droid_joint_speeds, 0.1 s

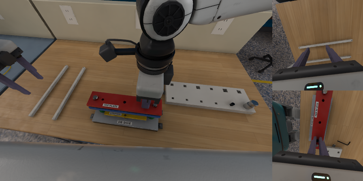R joints 115 19 -97 119 112 -80 13, 303 -24 137, -1 0 -100, 99 -11 -1, 12. L joints 119 81 -117 102 -85 91 -76, 400 461 88, 0 0 -100, 99 -10 0, 73. Torso joints 342. Camera 141 3 449, 56 2 -83, 4 -100 0

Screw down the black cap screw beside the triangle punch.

[0.25, 0.01, -0.26, -0.01, 0.16, 0.24, 1.95, 0.93, 0.00, 0.00, 0.00, 0.00, 0.00, 0.00, 0.00, 0.43, 0.000]
